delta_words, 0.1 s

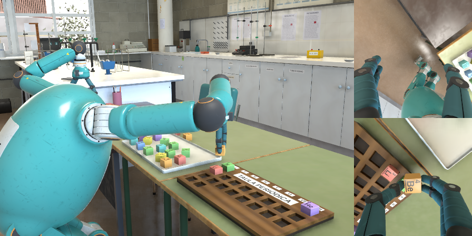R 150 397 1202, 1 100 1, 22 -1 98, 31, tips 0 -24 146, 12 23 146, -12 23 147. L -480 273 1693, -1 100 0, 97 1 -25, 126, tips 0 75 145, 12 -74 147, -12 -74 147. Base. Camera 1251, -1 23 97, 100 2 0

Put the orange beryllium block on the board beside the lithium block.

R right 1 down 5 near 51 cw 22 close 15t500504499i500497499m500497499 L right 0 tipaway 0
